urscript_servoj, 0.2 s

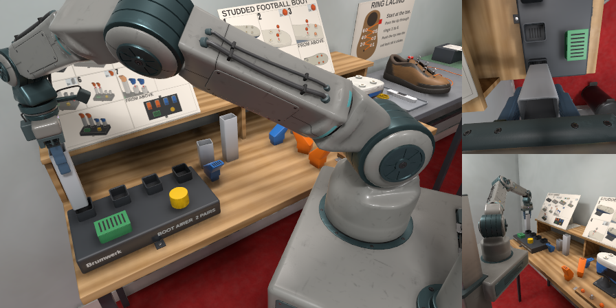R joints -33 55 -40 64 35 71 117, 705 175 214, 0 1 -100, -85 53 0, 47. Torso joints 577. Base. Camera 80 495 603, 41 -72 -56, -88 -46 -5
servoj([-0.5760, 0.9581, -0.6969, 1.1167, 0.6167, 1.2427, 2.0418])
rq_move(145)
set_torso([0.577])
set_base([0.000, 0.000, 0.0000])

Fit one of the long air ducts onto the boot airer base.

servoj([-0.5786, 0.9631, -0.6994, 1.1214, 0.6126, 1.2349, 2.0417])
rq_move(176)
set_base([0.000, 0.000, 0.0005])
